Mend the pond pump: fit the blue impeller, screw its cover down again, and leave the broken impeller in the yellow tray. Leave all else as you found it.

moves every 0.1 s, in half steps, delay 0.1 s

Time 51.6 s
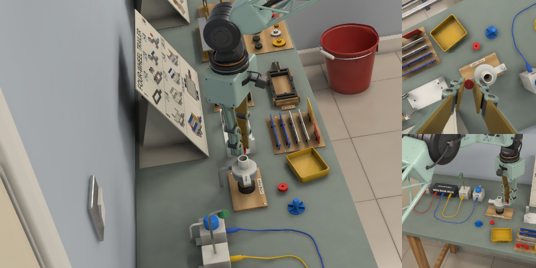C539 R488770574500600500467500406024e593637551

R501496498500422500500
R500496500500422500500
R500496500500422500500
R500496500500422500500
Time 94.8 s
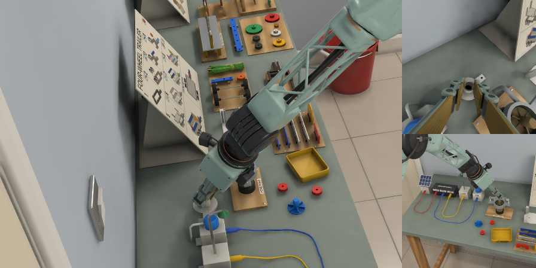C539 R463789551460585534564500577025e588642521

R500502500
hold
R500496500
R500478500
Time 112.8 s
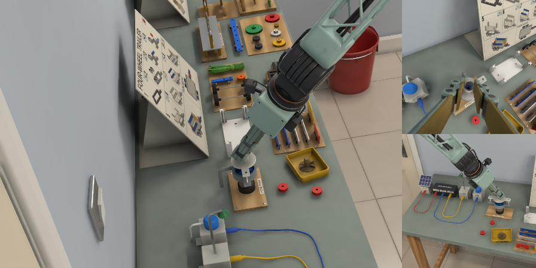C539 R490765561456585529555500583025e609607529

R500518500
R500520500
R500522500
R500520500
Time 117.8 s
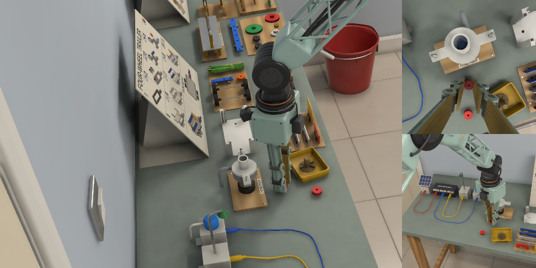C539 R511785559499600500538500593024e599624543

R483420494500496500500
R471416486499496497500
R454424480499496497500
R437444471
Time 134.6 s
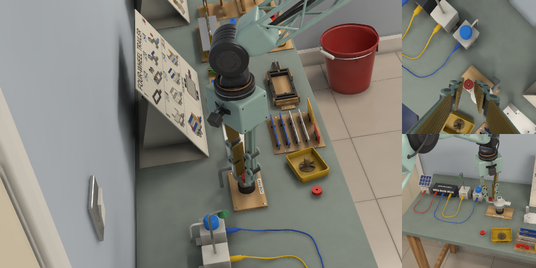C539 R490770549500600500421500561030e594631536

R500500500500420500500
R500500500500422500500
R500500500500422500500
R500500500500422500500
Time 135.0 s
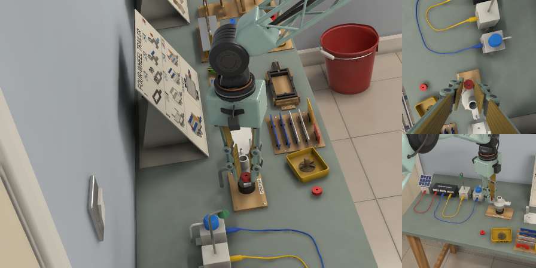C539 R490770549500600500401500512030e594631537

R500500500500422500500
R500500500500420500500
R500500500500420500500
R500500500500422500500
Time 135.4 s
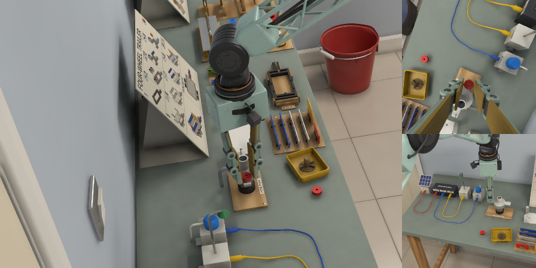C539 R490770549500600500413500452030e594631537

R500500500500422500500
R500500500500420500500
R500500500500422500500
R500500500500422500500
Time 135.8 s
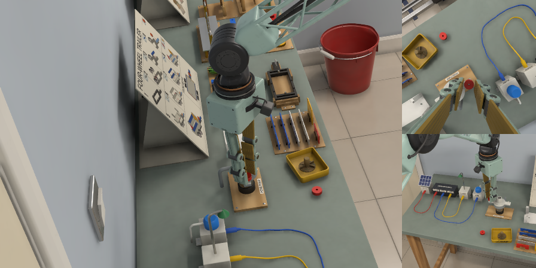C539 R490770549500600499457499410030e594631537

R500500500502420501500
R500500500502422501500
R500500500500422500500
R500500500500420500500
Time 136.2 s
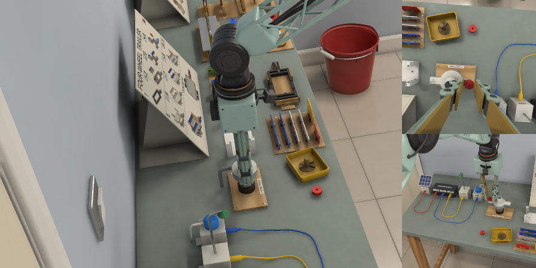C539 R490770549500600500524500403030e594631537

R500500500500422500500
R500500500500422500500
R500500500500420500500
R500500500500422500500
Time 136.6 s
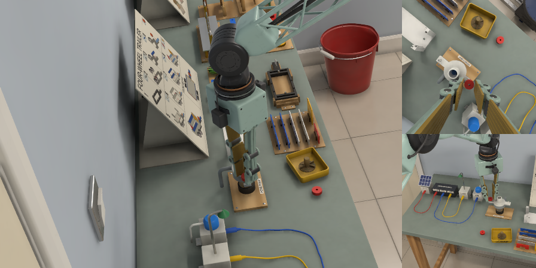C539 R490770549500600500571500430030e594631537

R500500500500422500500
R500500500500422500500
R500500500502422501500
R500500500502420501500
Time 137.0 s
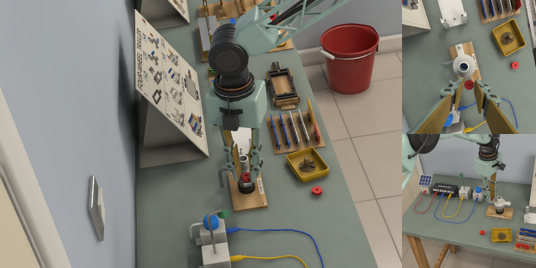C539 R490770549500600500599500483030e594631537

R500500500500420500500
R500500500500422500500
R500500500500422500500
R500500500500422500500
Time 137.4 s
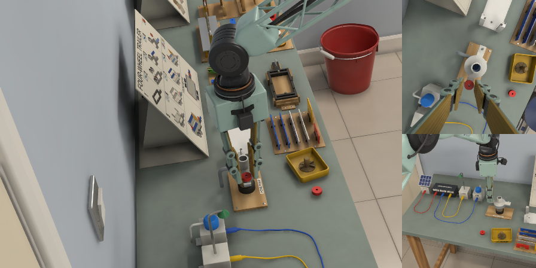C539 R490770549500600500590500544030e594631536

R500500500500422500500
R500500500500420500500
R500500500500422500500
R500500500500450500500
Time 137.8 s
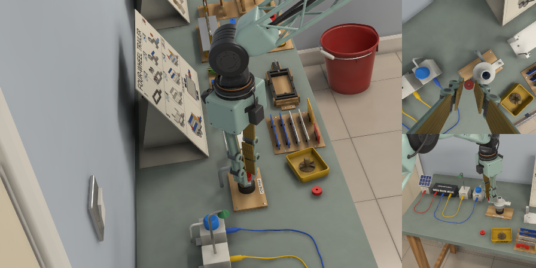C539 R490770549500600500547500588030e594631536

R500500500500482500500
hold
R500500500500502500470
hold
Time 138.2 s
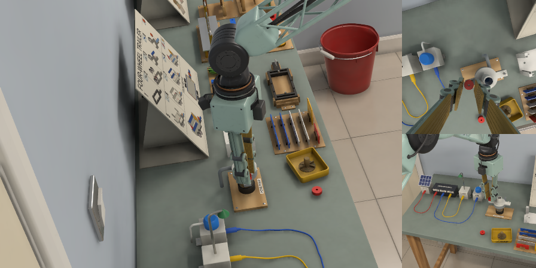C539 R490770549500600500533500594030e594631536

hold
hold
R500500500500502500500
R500500500500528500500
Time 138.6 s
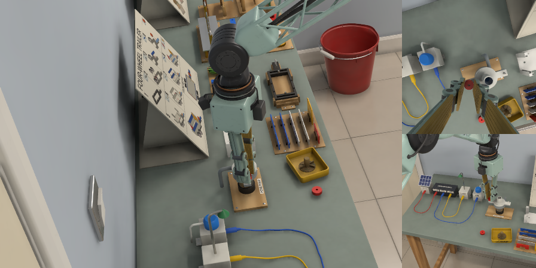C539 R490770549500600500534500594023e594631536

R500500500500560500500
R500500500500576500500
R500500500500580500500
R500500500500580500500
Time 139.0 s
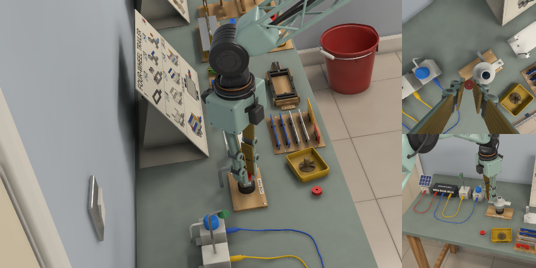C539 R490770549500600500572500569023e594631536

R500500500500578500500
R500500500500578500500
R500500500500580500500
R500500500500580500500
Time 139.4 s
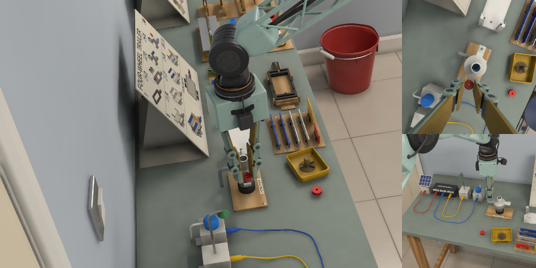C539 R490770549500600500600500506023e594631536

R500500500500578500500
R498500499500578500500
R498500499500578500500
R498500499500578500500
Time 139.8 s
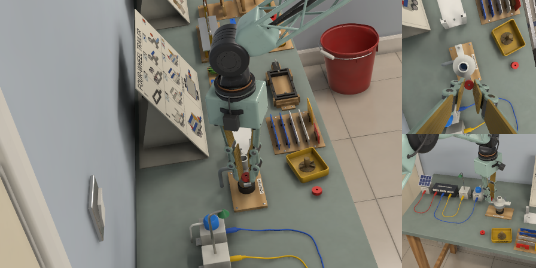C539 R490770549500600500585500448023e594631536

R497500501498580499500
R497500501498580499500
R497500501500578500500
R497500501499578502500
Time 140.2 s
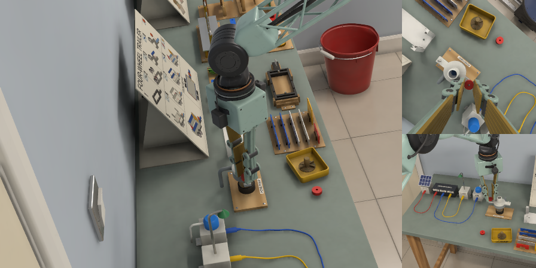C539 R490770549500600500539500408023e594631536

R497500501499580502500
R497500501500580500500
R497500501500578500500
R497500501500578500500
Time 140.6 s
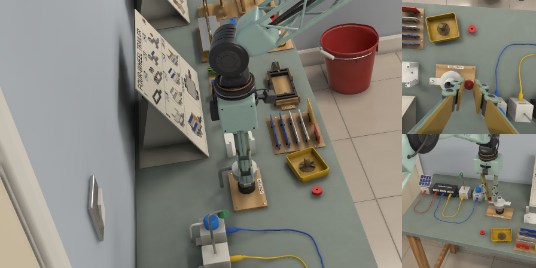C539 R490770549501600500486500401023e594631537

R497500501502578501500
R499500502502580501500
R499500502502580501500
R499500502500578500500
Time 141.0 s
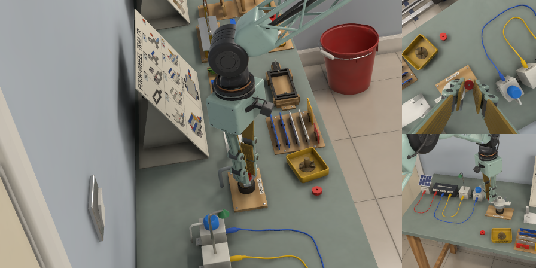C539 R490770549500600500431500428023e594631536

R499502502500578500500
R499502502500580500500
R499502502500580500500
R499502502500578500500
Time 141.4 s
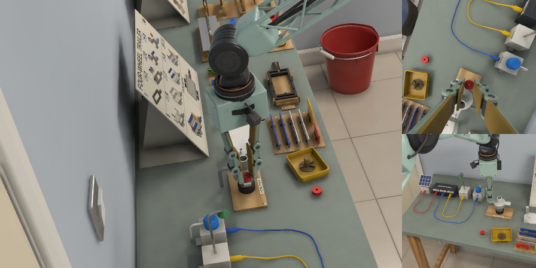C539 R490770549500600500402500481023e594631536

R499502502502578501500
R499502502502578501500
R499502502500578500500
R499502502499580502500
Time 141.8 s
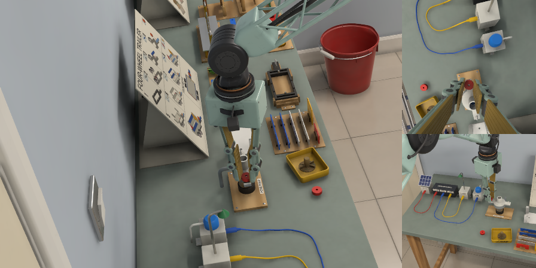C539 R490770549500600500409500541023e594632536

R499502502500580500500
R499502502500578500500
R499502502500578500500
R499502502500580500500
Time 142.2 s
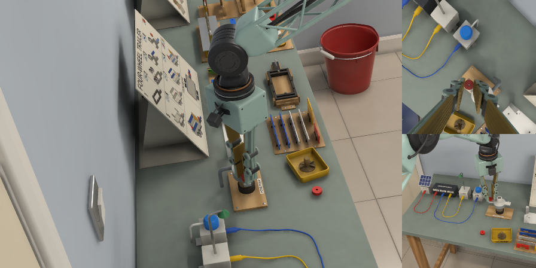C539 R490770549500600500450500586023e594632537

R500502500500574500500
R500502500502544501500
hold
hold
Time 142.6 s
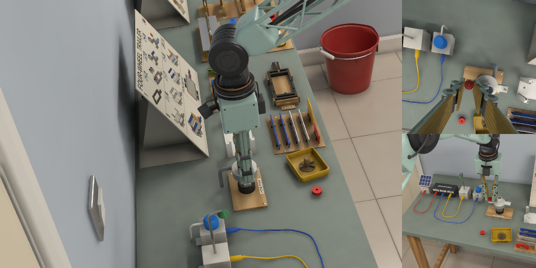C539 R490770549500600500491500600023e594631537

R499502502500500500500
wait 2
R500502500500500500510
R500502500500500500506
hold
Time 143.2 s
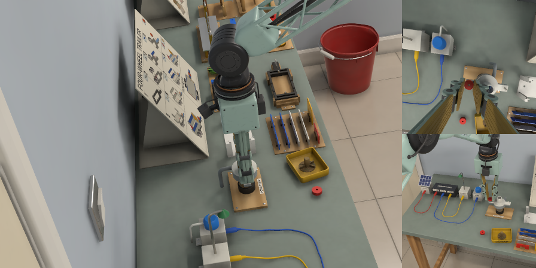C539 R490770549500600500491500600029e594631537

R500500500
R500498500500494500500
R500498500500466500500
R500500500500434500500
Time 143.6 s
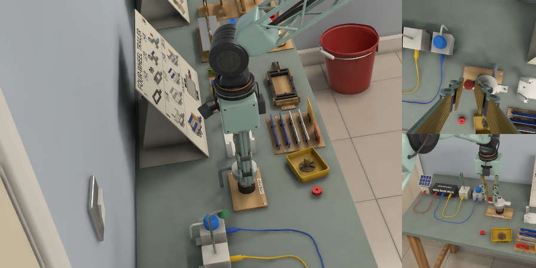C539 R490770549500600500480500598030e594631537

R500500500500422500500
R500500500500420500500
R500500500500420500500
R500500500500422500500
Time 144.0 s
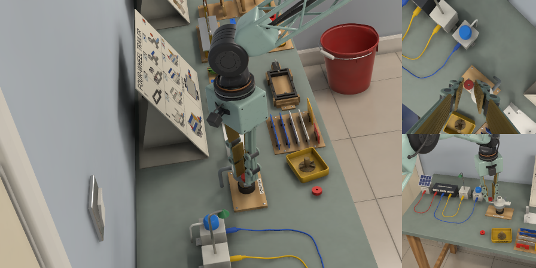C539 R490770549500600500427500568030e594631537

R500500500500422500500
R500500500500422500500
R500500500500420500500
R500500500500420500500
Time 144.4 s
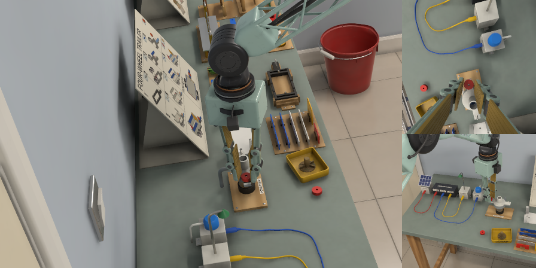C539 R490770549500600500401500513030e594631537

R500500500500422500500
R500500500500422500500
R500500500500422500500
R500500500500422500500
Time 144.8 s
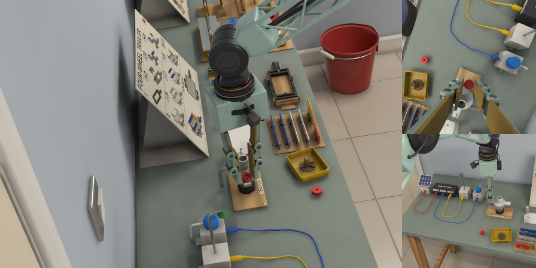C539 R490770549500600500412500453030e594631537

R500500500500420500500
R500500500500420500500
R500500500500422500500
R500500500500422500500
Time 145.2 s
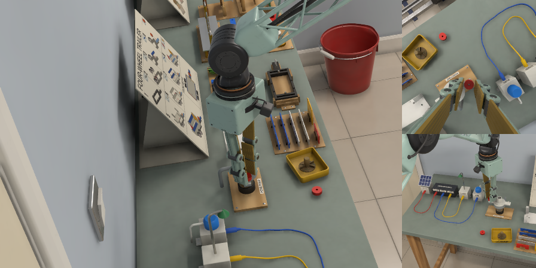C539 R490770549500600500455500411030e594631537

R500500500500422500500
R500500500500422500500
R500500500500420500500
R500500500500420500500
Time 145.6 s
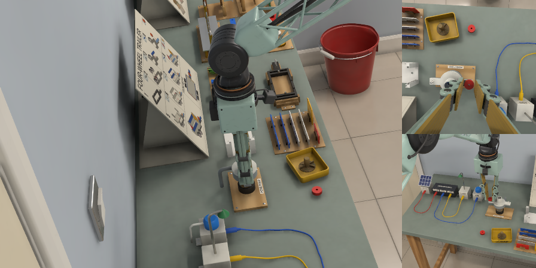C539 R490770549500600500515500401030e594631537

R500500500500422500500
R500500500500422500500
R500500500500420500500
R500500500500420500500
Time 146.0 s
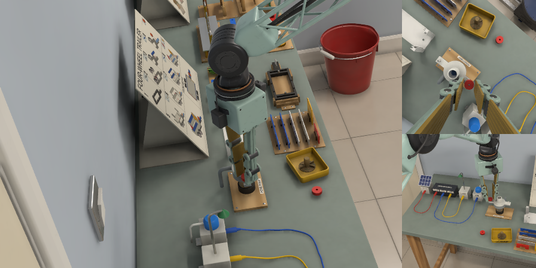C539 R490770549500600500575500434030e594631537

R500500500500422500500
R500500500500422500500
R500500500500422500500
R500500500500422500500
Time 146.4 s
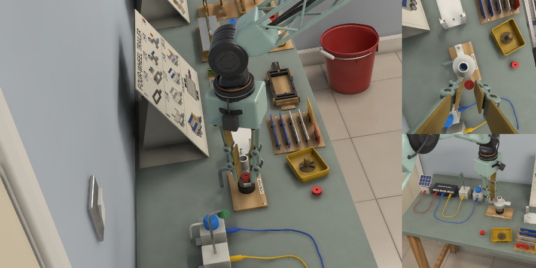C539 R490770549500600500598500482030e594631536

R500500500500422500500
R500500500500422500500
R500500500500420500500
R500500500500420500500
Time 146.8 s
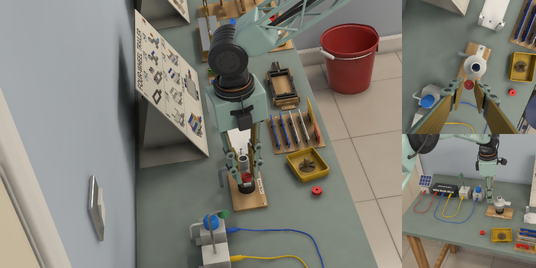C539 R490770549500600500587500550030e594631536

R500500500499422502500
R500500500499422502500
R500498500500422500500
R500500500500432500500
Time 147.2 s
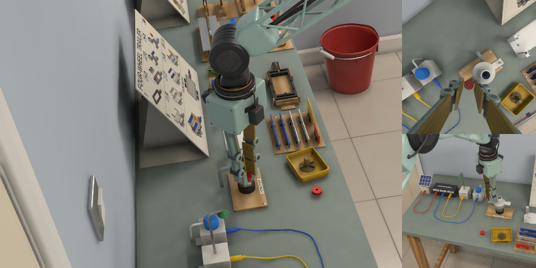C539 R490770549500600500549500587030e594631537

R500500500500462500500
hold
R500500500500500500500
R500502500500500500471
hold
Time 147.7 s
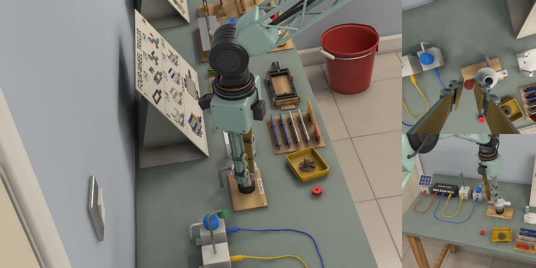C539 R490770549500600500533500594030e594631537

R500500500
hold
hold
hold
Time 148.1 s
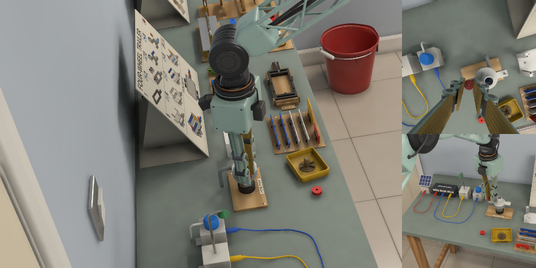C539 R490771549500600500533500594024e594631537

R500498500500512500500
R500498500500542500500
R500498500500568500500
R500498500500578500500
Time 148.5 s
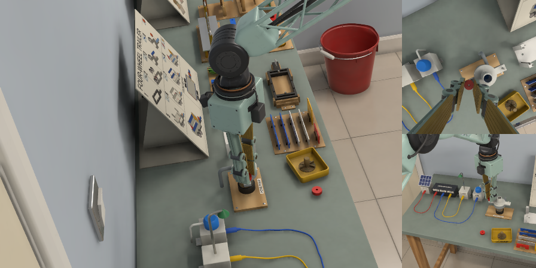C539 R490771549500600500559500580024e594631537

R500498500500580500500
R500498500500580500500
R500498500500578500500
R500500500500578500500
